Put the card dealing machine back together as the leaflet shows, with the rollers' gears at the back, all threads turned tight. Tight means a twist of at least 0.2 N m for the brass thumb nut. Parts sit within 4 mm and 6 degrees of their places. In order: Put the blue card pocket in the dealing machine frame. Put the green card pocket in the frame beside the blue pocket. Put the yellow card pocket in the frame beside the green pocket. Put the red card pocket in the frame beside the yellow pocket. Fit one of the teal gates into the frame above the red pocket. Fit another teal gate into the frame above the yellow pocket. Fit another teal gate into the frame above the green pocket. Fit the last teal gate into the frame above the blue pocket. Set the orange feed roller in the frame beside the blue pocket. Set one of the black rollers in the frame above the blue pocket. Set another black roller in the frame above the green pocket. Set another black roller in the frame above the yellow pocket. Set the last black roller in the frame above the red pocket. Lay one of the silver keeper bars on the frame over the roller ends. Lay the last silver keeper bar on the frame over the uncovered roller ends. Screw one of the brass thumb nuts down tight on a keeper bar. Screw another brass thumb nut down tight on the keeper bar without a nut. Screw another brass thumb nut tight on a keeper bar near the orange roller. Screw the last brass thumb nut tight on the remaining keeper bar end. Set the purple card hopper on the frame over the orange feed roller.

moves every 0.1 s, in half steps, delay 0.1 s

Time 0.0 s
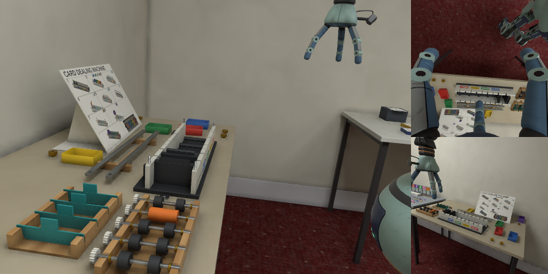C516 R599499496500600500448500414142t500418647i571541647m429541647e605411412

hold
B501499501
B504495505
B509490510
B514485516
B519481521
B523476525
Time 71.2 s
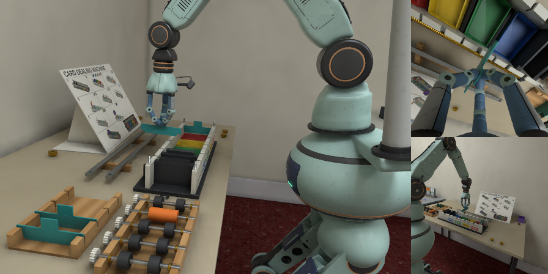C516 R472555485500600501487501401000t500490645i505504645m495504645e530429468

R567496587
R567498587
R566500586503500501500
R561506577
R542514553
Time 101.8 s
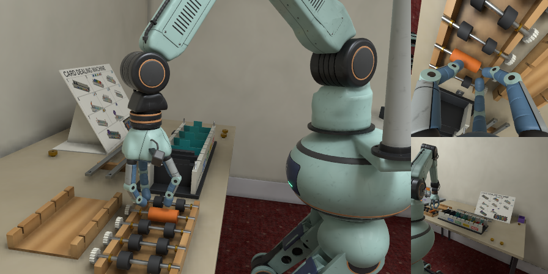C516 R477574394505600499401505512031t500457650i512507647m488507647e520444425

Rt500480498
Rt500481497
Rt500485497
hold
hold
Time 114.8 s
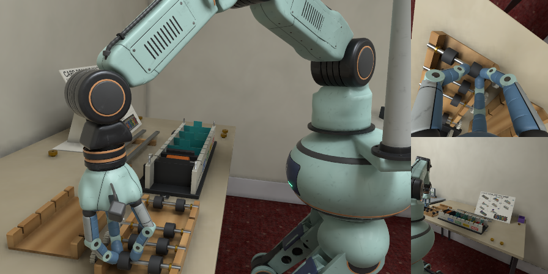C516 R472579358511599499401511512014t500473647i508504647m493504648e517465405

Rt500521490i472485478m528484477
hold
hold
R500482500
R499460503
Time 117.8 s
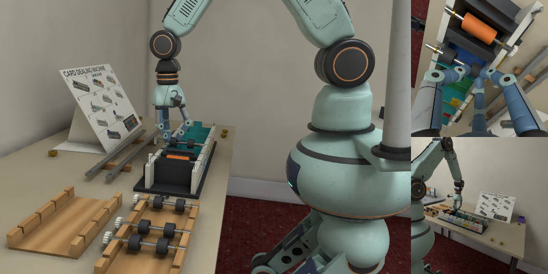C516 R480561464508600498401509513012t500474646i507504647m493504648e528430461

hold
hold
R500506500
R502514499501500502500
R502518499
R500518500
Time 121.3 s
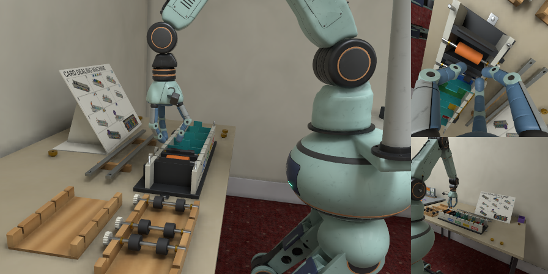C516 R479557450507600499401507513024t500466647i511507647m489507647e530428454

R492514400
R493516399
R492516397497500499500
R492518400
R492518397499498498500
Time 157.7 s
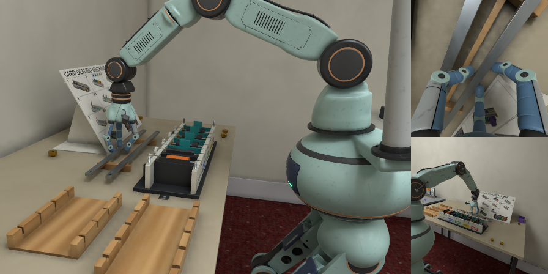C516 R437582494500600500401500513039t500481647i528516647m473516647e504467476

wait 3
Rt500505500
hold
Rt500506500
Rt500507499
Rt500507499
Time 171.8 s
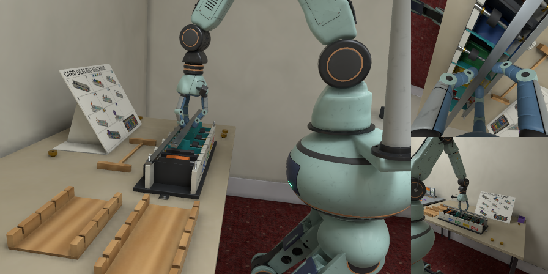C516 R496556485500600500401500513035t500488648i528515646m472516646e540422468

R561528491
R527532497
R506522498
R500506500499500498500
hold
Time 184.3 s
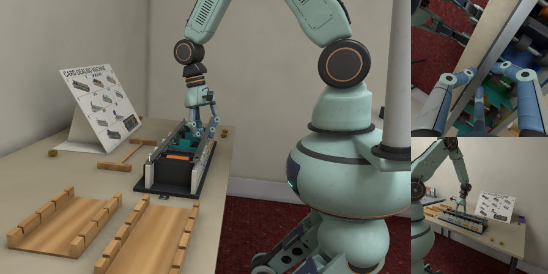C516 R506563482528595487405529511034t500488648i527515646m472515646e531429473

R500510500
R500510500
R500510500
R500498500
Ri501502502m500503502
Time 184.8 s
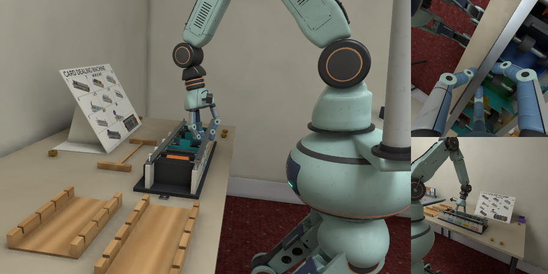C516 R506565482529595486405531510033t500488648i527515645m472514646e530431474

Ri500504502m501506502
Ri500506501m501506501
Rt500504499i500504501m501504501
Rt500503499i501500500m500501500
Rt500503499i501498500m499498500
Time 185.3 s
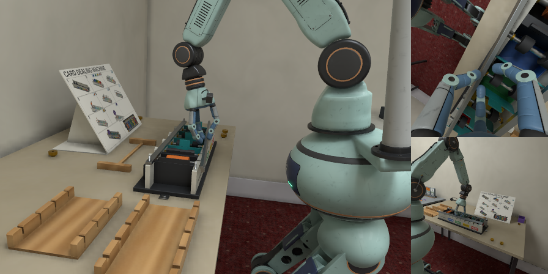C516 R506564482529595486405531510031t500495646i527518647m473519647e530430473

Rm499496499
Ri500498499
hold
hold
Rt500496500
hold
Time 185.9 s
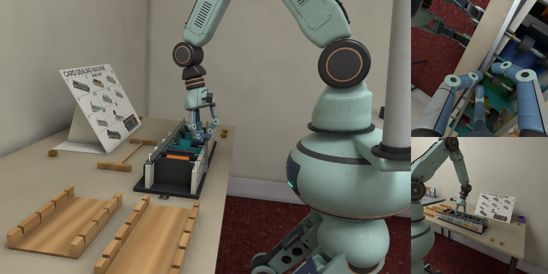C516 R506564482529595487405531510028t500498644i528516646m472516647e530430473

hold
Rt500496499
Rt500496499
Rt500496499
Rt500496499
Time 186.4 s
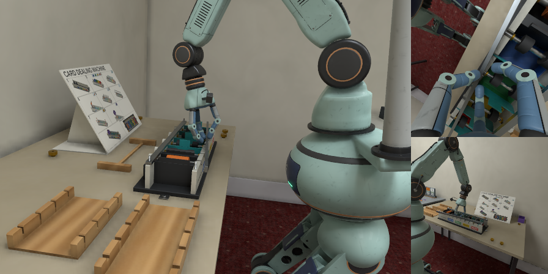C516 R506564482529595487405531510032t500492644i528516646m472516647e530430473

Rt500495500
Rt500494501
Rt500492502
Rt500492502
Rt500492502
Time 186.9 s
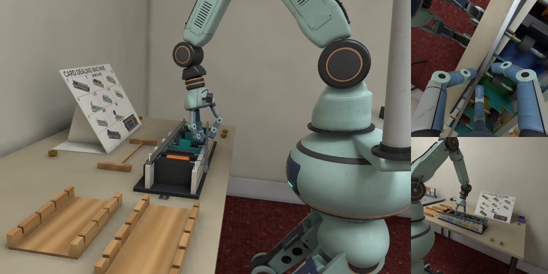C516 R506564482529595487405531510037t500484644i528516646m472516647e530430473

Rt500492501
R501500502502498503500t500493501
R499500503504496509500t500493501
R499500503504496514500t500492501
R502502503505494516500
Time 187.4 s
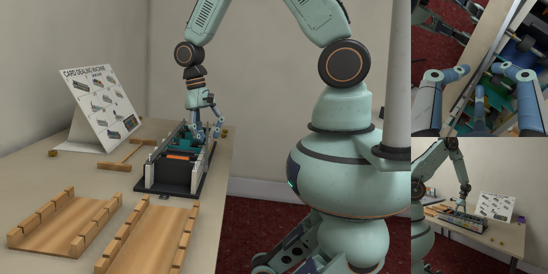C516 R506564482526596488404528510045t500472646i528516646m472516647e531429473

R501502504505494516500
R501502504507494514500
R501504504507494514500
R499506503505494516500
R499508503505494516500
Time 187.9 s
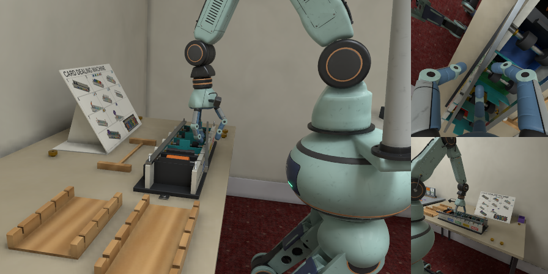C516 R506565484513599495401513505049t500466647i528516646m472516647e535426471

R501508504506494513500
R502506503505496511500
R499504503504496509500
R500502500504498507500
R500502500
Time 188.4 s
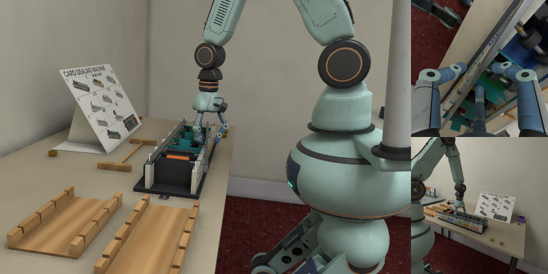C516 R506567485502600499400502501049t500466647i528516646m472516647e537424471

R500500500500500500500
hold
R500500500
hold
Rt500505500i496498500m504497500
hold
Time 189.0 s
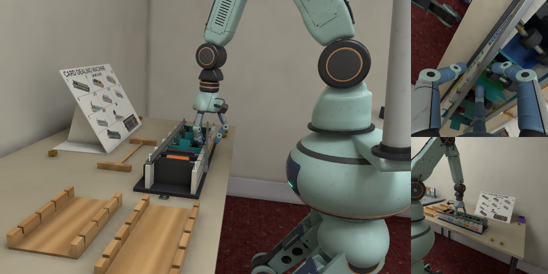C516 R506567485500600500400500501049t500466647i528516646m472516647e537424471

Rt500506500i496498500m504497500
Rt500506500i496498500m505498500
Rt500505500i496498500m505498500
Rt500505500i496498500m505498500
Rt500505500i496498500m504497500
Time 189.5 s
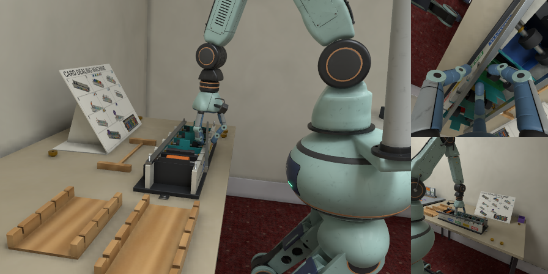C516 R506567485501600500400501501033t500476647i521513646m479512647e537424471

Rt500505500i496498500m504497500
Rt500505500i496498500m504497500
Rt500505500i496497500m505497500
Rt500505500i496497500m505497500
Rt500505500i496497500m505497500
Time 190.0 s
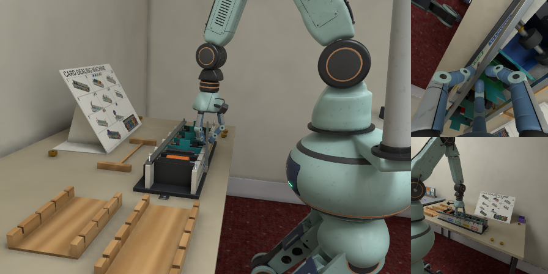C516 R506567485501600500400501501019t500483647i516509646m485508647e537424471

Rt500501500i496498500m505497500
Ri496498500m501500499
Rt500499499i496497500m500500499
Ri496497500
Ri495497500
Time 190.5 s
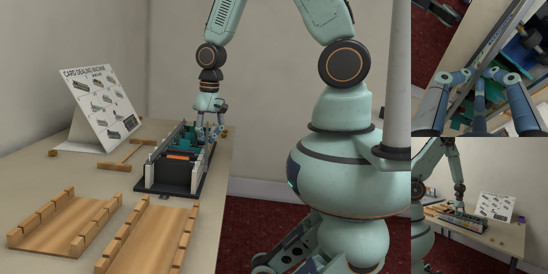C516 R506567485501600500400501501012t500484647i511507647m489507646e537424471

Ri495497499
Ri494496499
Rt500504499i495496497m504497498
Rt500512494i486491489m514491491
Rt500520489i478486481m522487484
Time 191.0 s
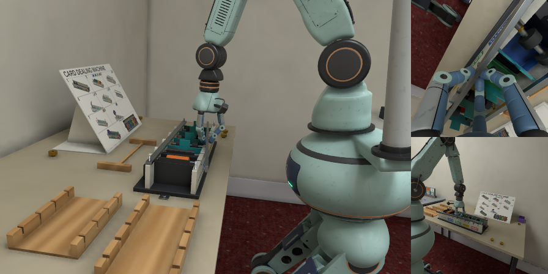C516 R506567485501600500400501501007t500484647i505504647m490506645e537424471

Rt500521488i478485480m522487483
hold
hold
R500484500m520488485
R498468501
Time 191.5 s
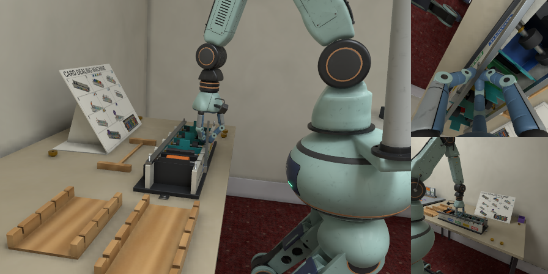C516 R506567485501600500400501501003t500486646i504504645m493504644e537424471

R487460502499502496500
R470460505499502491500
R449472510497502485500
R434484512497502481500
R422494516496504476500
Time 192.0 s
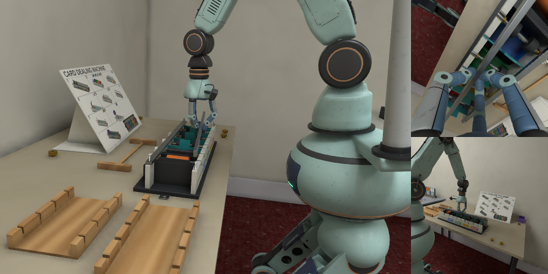C516 R498558486509600499400509502002t500486646i504504645m493504644e540422469

R417496516498504475500
R419498515498504475500
R419498515498504475500
R417502516499504477500
R416506517499504477500
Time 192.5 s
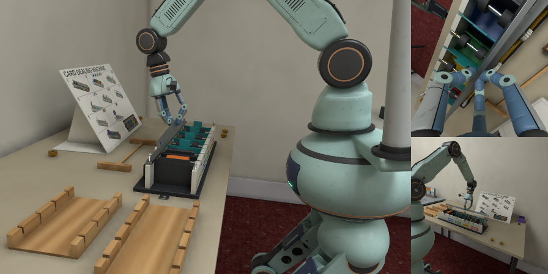C516 R477557490532595496405532505002t500486646i504504645m493504644e522438473

R417514516499504477500
R422524516499504477500
R429538513498504479500
R440550511499502484500
R458564509499502488500
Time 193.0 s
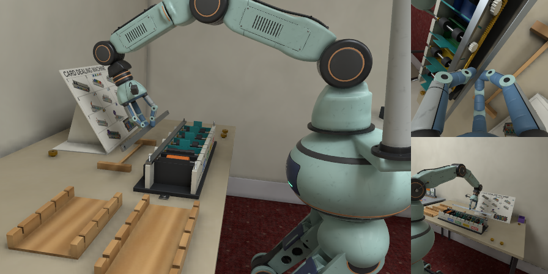C516 R457564494552585493415552508002t500486646i504504645m493504644e503470477

R473570506
R486560504501500497500
R494540502
R498522501
R500506500
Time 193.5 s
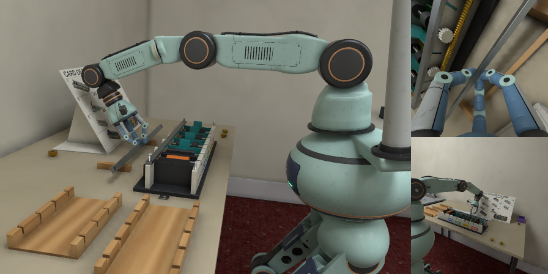C516 R452578495556583493418556509002t500486646i504504645m493504644e498500479

hold
hold
hold
R500504500
R500512500
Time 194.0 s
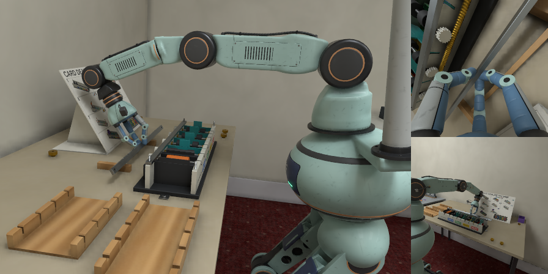C516 R452579495556583493418556509002t500486646i503504645m493504644e498500479

R500514500
R500512500
R500510500
R500506500
R498502501
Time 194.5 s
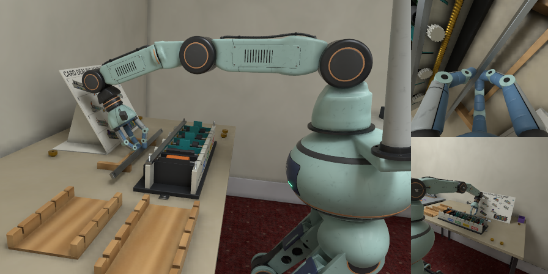C516 R452582495556583493418556509002t500486646i504504645m493504644e498503479

hold
R500500500
hold
hold
Ri506502500m494504501
Rm494504500
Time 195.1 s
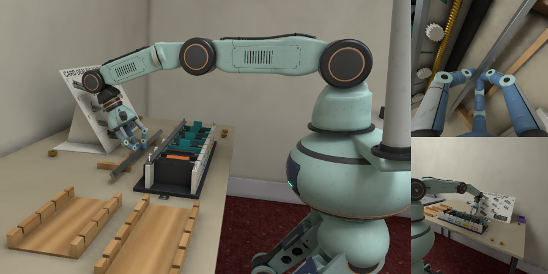C516 R452582495556583493418556509003t500486646i504504645m493504644e498504479

Ri507501500m493503500
Ri511495500m491498500
Ri511494499m488495499
Ri511494499m488495500
Ri511494499m487495500
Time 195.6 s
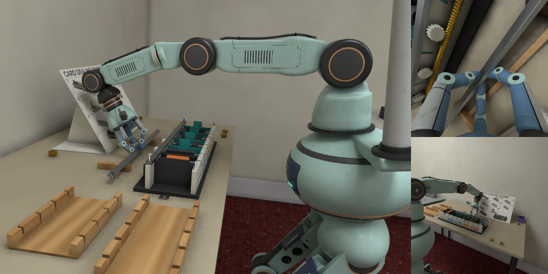C516 R452582495556583493418556509016t500494641i514513646m482513645e498504479

Ri511494498m485497501
hold
hold
hold
hold
Rt500495500i504502500m507502501
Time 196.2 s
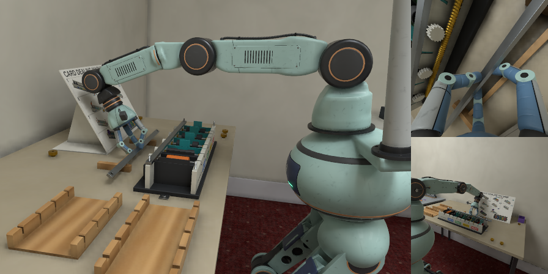C516 R452582495556583493418556509029t500496640i524515645m467515646e498504479

Rt500493498i507504500m511504501
Rt500493498i508505499m512505500
Rt500492500i507504499m505501500
Rt500497502i503501500m498498500
Rt500500502i498497500m495497500
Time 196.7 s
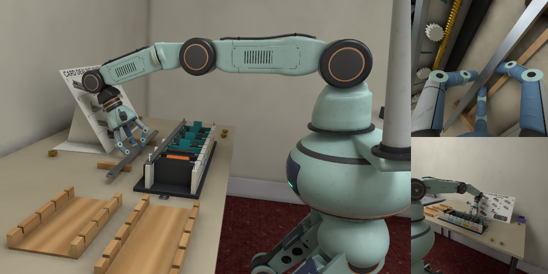C516 R452582495556583493418556509038t500487639i532521644m478519647e498504479

Rt500502501i494496500m493496499
Ri495497500m492496498
Rt500501500m492496498
Rm494498499
Rm499501501
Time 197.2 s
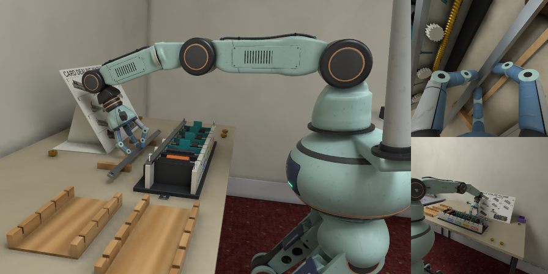C516 R452582495556583493418556509037t500489640i528517644m467513645e498504479

Rm506504502
Rm511506502
Rm511503501
Ri499499501m503499500
R499500498499500503500i498499501m498497499
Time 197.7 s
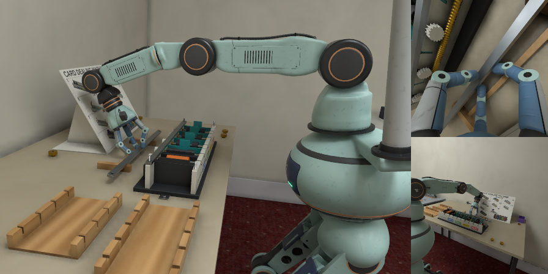C516 R452582495556583493418556509033t500489640i527517645m476519647e498504479

R496500501502500506500i498498501
R494498502501500509500i498498500m497499500
R491498501501500509500i498498499
R491496501501500509500i500499498m499500500
R491496501502500511500t500497503i501500500
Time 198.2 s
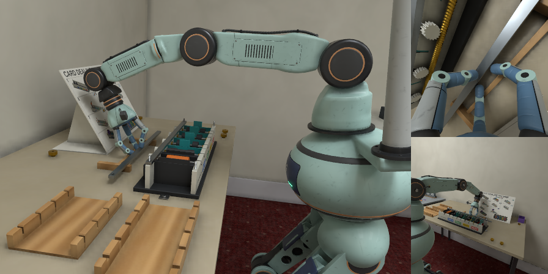C516 R451582495551586494415552509032t500489640i525516645m473516647e498498479

R494492502503500515500t500495505i502501502
R498486501502502518500t500494505i502501502
R502482499503502522500
R503482498504500524500t500497501
R505486497504500528500t500498501
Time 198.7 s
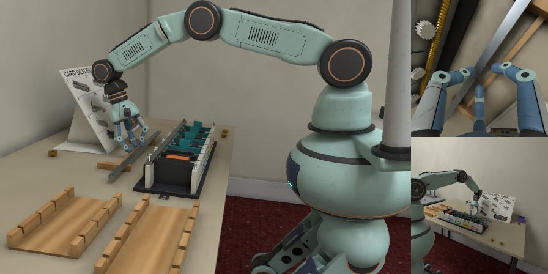C516 R449579495536593496407536511038t500483646i527516646m472516647e500481478

R508490494504502531500
R510490493505502533500
R512490492505500533500
R510492493504500528500
R507496496502500521500
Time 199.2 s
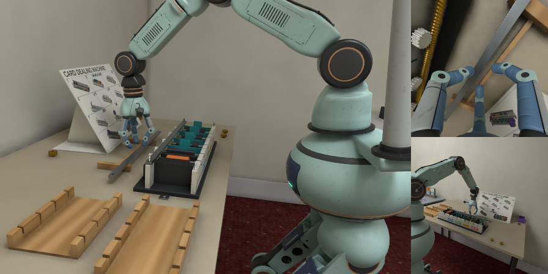C516 R451577494508600499401508512039t500481647i527516646m472516647e508458476

R503498498501500512500
hold
hold
hold
R502506499
R504512499
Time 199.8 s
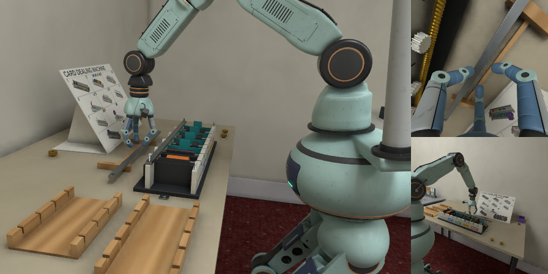C516 R451576493500600500401500513039t500481647i527516646m472516647e511452476

R504518499
R503520501
R500522500
R500520500
R500512500
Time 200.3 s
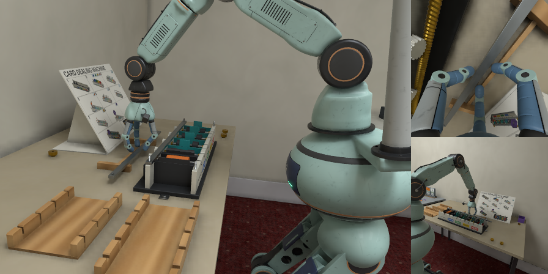C516 R452581493500600500401500513039t500481647i527516646m472516647e510455476

hold
hold
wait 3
Rt500506500
hold
Rt500506499
